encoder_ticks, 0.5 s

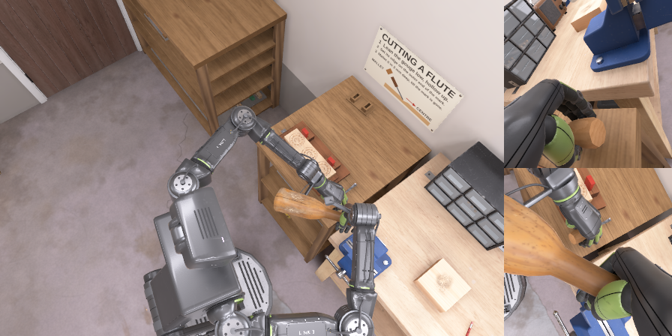R joints 89 22 -73 86 88 -93 22, 478 -47 1074, -37 -22 -90, 65 63 -42, 0, tips 13 52 118, 20 40 121, 5 35 118, -11 44 118, -29 48 108. L joints 85 38 -108 94 71 -25 23, 541 70 904, 5 -15 -99, -70 70 -14, 23, tips -15 -27 117, 22 -61 123, 5 -69 126, -9 -77 122, -26 -72 109. Torso joints 457. Base. Camera 107 -254 2278, 14 39 -91, 93 -37 -2
3058,2304,1212,3027,3044,990,2297,0,13,52,118,20,40,121,5,35,118,-11,44,118,-29,48,108,3016,2484,822,3115,2859,1763,2312,23,-15,-27,117,22,-61,123,5,-69,126,-9,-77,122,-26,-72,109,457,0,0,2048

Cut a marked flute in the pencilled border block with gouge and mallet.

3052,2307,1218,3022,3053,995,2292,0,18,78,102,17,19,107,5,35,118,-11,43,119,-27,47,108,2999,2472,817,3094,2841,1783,2310,8,4,-61,108,20,-47,117,4,-57,121,-10,-72,121,-27,-70,109,459,0,0,2048
